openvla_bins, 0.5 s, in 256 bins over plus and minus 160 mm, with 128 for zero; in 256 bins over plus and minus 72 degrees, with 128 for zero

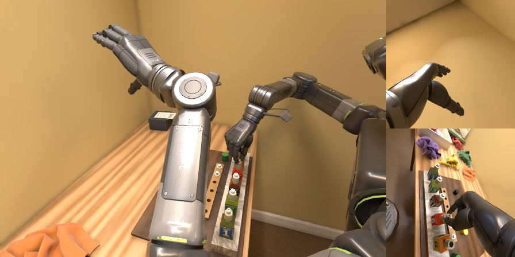R 159 105 671, 3 87 49, -81 31 -50, 1, tips 15 35 124, 16 58 126, 6 45 65, -10 43 57, -22 41 52. L -159 -143 436, -73 2 68, 29 92 28, 96, tips 15 12 123, 21 -106 124, 4 -106 125, -13 -107 122, -28 -104 102. Camera 574, -2 -87 -49

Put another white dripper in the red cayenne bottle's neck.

128 132 129 128 128 128 0 128 128 128 128 128 128 128 128 128 128 128 128 128 128 128 128 128 128 128 128 128 255 128 128 128 128 128 128 128 128 128 128 128 128 128 128 128
